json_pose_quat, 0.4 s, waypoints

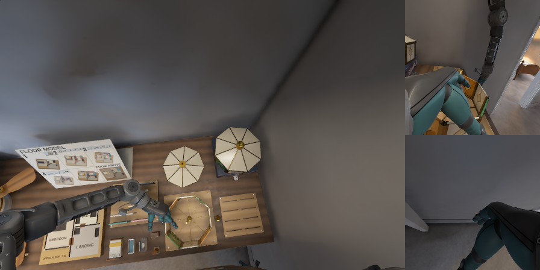R -157 -222 627, 22 31 -93, -50 -78 -38, 96, tips 15 -12 123, 21 106 124, 4 106 125, -13 107 122. L 122 178 922, -78 -5 -63, 3 99 -12, 70, tips 15 11 123, 15 -105 124, 6 -42 78, -10 -40 69. Base. Head -7 69. Camera 216 -7 1740, 36 -4 -93, -12 -99 0
{"right": {"position": [-0.157, -0.222, 0.627], "rotation": [0.181, -0.942, 0.276, -0.065], "gripper": 0.096, "thumb": [0.015, -0.012, 0.123], "index": [0.021, 0.106, 0.124], "middle": [0.004, 0.106, 0.125], "ring": [-0.013, 0.107, 0.122]}, "left": {"position": [0.122, 0.178, 0.922], "rotation": [0.428, -0.038, -0.902, 0.048], "gripper": 0.070, "thumb": [0.015, 0.011, 0.123], "index": [0.015, -0.105, 0.124], "middle": [0.006, -0.042, 0.078], "ring": [-0.010, -0.040, 0.069]}, "base": [0.000, 0.000, 0.000], "head": [-0.118, 1.200]}

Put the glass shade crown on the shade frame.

{"left": {"position": [0.128, 0.175, 0.921], "rotation": [0.427, -0.018, -0.902, 0.057], "gripper": 0.068, "thumb": [0.015, 0.009, 0.124], "index": [0.015, -0.100, 0.125], "middle": [0.006, -0.043, 0.074], "ring": [-0.010, -0.041, 0.066]}}
